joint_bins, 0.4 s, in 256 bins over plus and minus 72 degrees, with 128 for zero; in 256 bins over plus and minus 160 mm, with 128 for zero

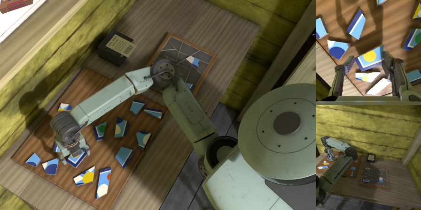R joints 15 108 -88 100 -72 89 96, 630 301 53, 0 0 -100, -19 -98 0, 74. Torso joints 563. Base. Camera 172 477 1267, 29 -39 -87, -70 -71 9

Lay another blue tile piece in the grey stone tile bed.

158 126 140 146 130 134 95 145 127 128 128 128
